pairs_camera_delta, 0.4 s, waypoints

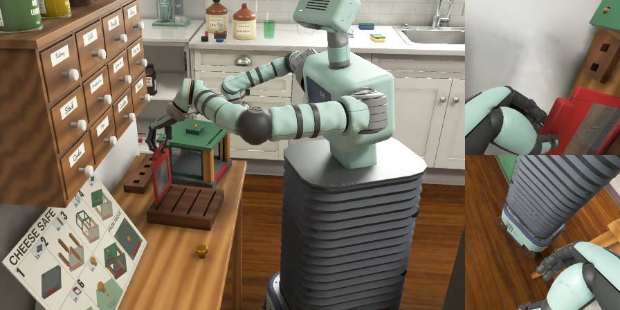R 43 -105 2056, 3 68 73, 34 68 -65, 43, tips 13 12 105, 18 67 105, 4 67 106. L -219 -16 1428, -5 99 12, 97 8 -22, 9, tips 13 -29 104, 17 -50 105, 3 -51 105. Base. Camera 1583, 0 -89 -45

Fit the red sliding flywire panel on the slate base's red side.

R: position x=+0 y=+0 z=+0 grip=+1 thumb thumb_x=+0 thumb_y=-1 thumb_z=+0 | L: position x=+74 y=-107 z=-27 rotation rx=+0.5 ry=+1.7 rz=+1.5 grip=-9 thumb thumb_x=+2 thumb_y=-18 thumb_z=-7 index index_x=+0 index_y=+10 index_z=-4 middle middle_x=+0 middle_y=+6 middle_z=-2 | base forward=+0 left=+0 turn_left=+0.0
